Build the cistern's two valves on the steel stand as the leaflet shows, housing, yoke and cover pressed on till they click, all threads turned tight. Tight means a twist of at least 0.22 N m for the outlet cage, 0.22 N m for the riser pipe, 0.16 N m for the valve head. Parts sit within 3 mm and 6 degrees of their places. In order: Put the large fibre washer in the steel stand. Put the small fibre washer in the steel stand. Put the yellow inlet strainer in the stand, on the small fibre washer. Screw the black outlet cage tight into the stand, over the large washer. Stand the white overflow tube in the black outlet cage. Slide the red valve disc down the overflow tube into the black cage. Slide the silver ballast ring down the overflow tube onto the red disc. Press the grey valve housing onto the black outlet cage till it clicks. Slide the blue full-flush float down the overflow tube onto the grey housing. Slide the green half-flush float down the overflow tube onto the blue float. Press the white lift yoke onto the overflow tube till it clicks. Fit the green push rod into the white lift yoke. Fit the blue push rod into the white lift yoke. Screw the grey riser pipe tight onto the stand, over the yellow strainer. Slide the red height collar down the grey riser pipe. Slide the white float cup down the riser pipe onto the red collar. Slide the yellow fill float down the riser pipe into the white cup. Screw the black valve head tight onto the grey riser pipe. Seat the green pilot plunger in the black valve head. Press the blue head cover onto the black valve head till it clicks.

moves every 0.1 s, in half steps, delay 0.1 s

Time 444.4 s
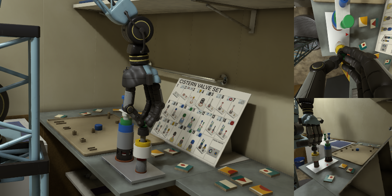C511 R502565490513599506587486548003t500488676i530507677m500515678r470507676e407426455

R500504500
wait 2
R500502500
R500500500
R500498500
R500494500
R500494500
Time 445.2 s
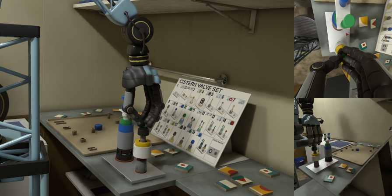C511 R502565490513599506587486548003t500488676i530507677m500515678r470507676e407426455

R500496500
R500498500
hold
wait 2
R500502500
R499504498
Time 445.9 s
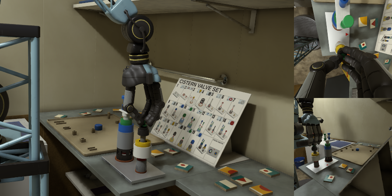C511 R502565490513599506587485548003t500488676i530507677m500515678r470507676e406426454

R499506498
R500506500
R500504500
R500504500
hold
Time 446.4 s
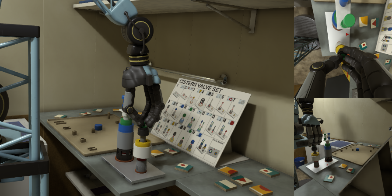C511 R502566490513599506587486548003t500488676i530507677m500515678r470507676e407426455

hold
R502500499
R502496499
R504490498
R506486498
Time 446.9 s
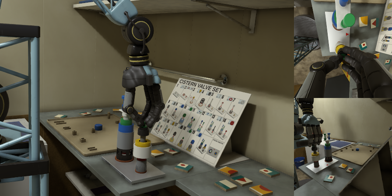C511 R502565490513599506587486548003t500488676i530507677m500515678r470507676e407426455

R513488495498500505500
R521496493497500508500
R526500494497500508500
R520500492497500508500
R514498492
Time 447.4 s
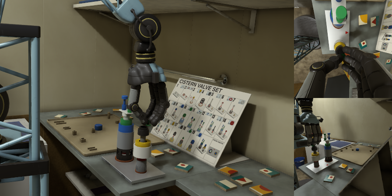C511 R505564489509599505587490548003t500488676i530507677m500515678r470507676e409427459

R509500496499500503500
R504500498
hold
hold
hold
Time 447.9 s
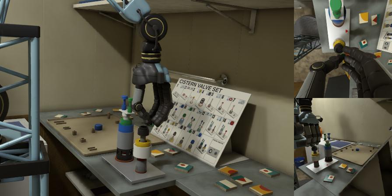C511 R507563488506600504587493548003t500488676i530507677m500515678r470507676e412428462

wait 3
R494500502
R487502505
R478502509501500497500
R472502512500500496500
R476504510
R485506506501500497500
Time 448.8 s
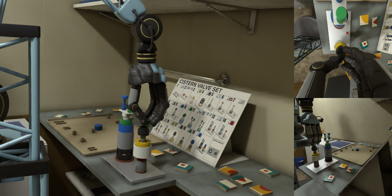C511 R504564489507600504587491548003t500488676i530507677m500515678r470507676e409427459

R495508504
R498508501
R500508500
R500506500
hold
